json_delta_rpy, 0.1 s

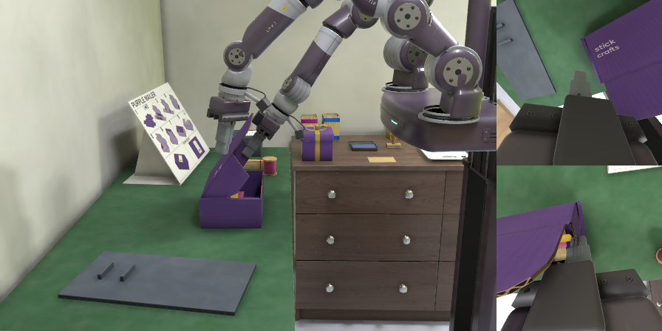R 519 -107 140, 61 -2 -79, -4 -100 0, 2. L 577 136 217, 21 -1 -98, -63 -77 -13, 0. Base. Camera 495 1422 561, 2 -96 -29, -100 -1 -2

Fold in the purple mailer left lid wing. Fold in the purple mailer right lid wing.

{"right": {"grip": 0.00}, "left": {"position": {"x": 11.1, "y": -9.5, "z": -6.9}, "rotation": {"roll": -0.4, "pitch": -0.8, "yaw": -7.2}}}
